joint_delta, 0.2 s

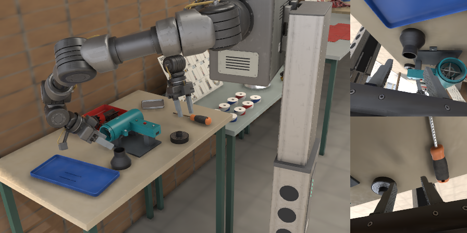R joints 73 29 -109 103 -61 0 4, 372 -158 70, -30 19 -93, -39 -92 -6, 50. L joints 81 31 -124 67 -45 52 9, 498 233 113, -41 -57 -71, 82 -57 -1, 64. Torso joints 884. Base. Camera -276 1201 791, 41 -80 -44, -90 -44 -4

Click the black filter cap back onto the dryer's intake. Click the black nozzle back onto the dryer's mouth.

R480454540377494669508500 L500501500501500500500500 B500500500
